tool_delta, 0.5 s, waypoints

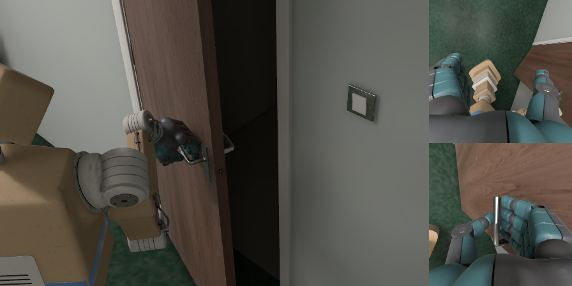R -194 1196 1497, 38 78 49, 74 -58 35, 11, tips 0 -26 181, 43 11 182, 14 11 182, -14 11 182, -43 11 182. L -827 791 1185, -9 96 26, 51 -18 84, 156, tips 0 97 180, 43 -93 183, 14 -93 183, -14 -93 183, -43 -93 183. Camera 2224, -5 62 79, 100 8 0

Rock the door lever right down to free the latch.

R500500498501500500529t500489498i500518501m500518501r500518501l500518501 L501499500500500500500
